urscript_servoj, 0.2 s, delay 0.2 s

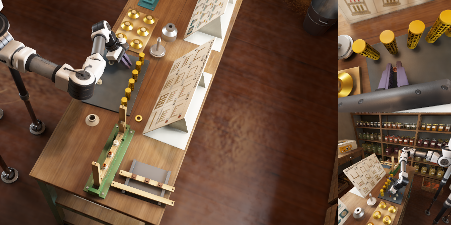R joints 12 92 -108 119 -130 87 115, 653 297 833, 57 -1 -82, -2 -100 0, 11. Torso joints 641. Base. Camera 1015 -739 2404, -6 49 -87, 94 32 12
servoj([0.2025, 1.6031, -1.8791, 2.0764, -2.2654, 1.5153, 2.0058])
rq_move(230)
set_torso([0.641])
set_base([0.000, 0.000, 0.0000])

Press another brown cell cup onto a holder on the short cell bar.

servoj([0.2151, 1.6312, -1.8375, 2.0934, -2.2242, 1.5320, 1.9881])
rq_move(255)
set_base([0.000, 0.000, -0.0001])
